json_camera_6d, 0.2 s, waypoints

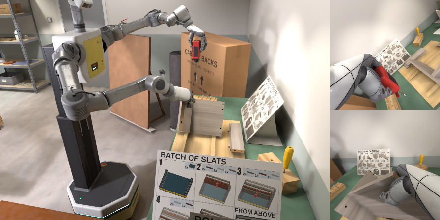R 107 -47 1198, 19 37 91, 97 8 -24, 9, tips 17 39 134, 26 64 135, 7 64 135, -12 64 131. L 196 -373 1439, 2 90 43, -93 -14 35, 35, tips 14 -24 134, 22 -76 136, 5 -76 135, -11 -69 131. Base. Camera 1509, -3 -89 -45
{"right": {"position": [0.107, -0.047, 1.198], "rotation": [0.161, -0.927, 0.338, 0.968, 0.082, -0.237], "gripper": 0.009, "thumb": [0.017, 0.039, 0.134], "index": [0.026, 0.064, 0.135], "middle": [0.007, 0.064, 0.135], "ring": [-0.012, 0.064, 0.131]}, "left": {"position": [0.196, -0.373, 1.439], "rotation": [-0.379, 0.402, -0.833, -0.925, -0.141, 0.353], "gripper": 0.035, "thumb": [0.014, -0.024, 0.134], "index": [0.022, -0.076, 0.136], "middle": [0.005, -0.076, 0.135], "ring": [-0.011, -0.069, 0.131]}, "base": [0.000, 0.000, 0.000]}

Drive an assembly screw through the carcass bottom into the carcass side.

{"right": {"position": [0.098, -0.011, 1.175], "rotation": [0.135, -0.974, 0.182, 0.967, 0.090, -0.238], "gripper": 0.000, "thumb": [0.023, 0.087, 0.103], "index": [0.020, 0.036, 0.121], "middle": [0.006, 0.048, 0.128], "ring": [-0.011, 0.055, 0.128]}, "left": {"position": [0.197, -0.374, 1.438], "rotation": [-0.393, 0.398, -0.828, -0.919, -0.147, 0.366], "gripper": 0.020, "thumb": [0.011, -0.074, 0.110], "index": [0.022, -0.042, 0.122], "middle": [0.006, -0.056, 0.126], "ring": [-0.012, -0.069, 0.131]}, "base": [0.000, 0.000, 0.000]}
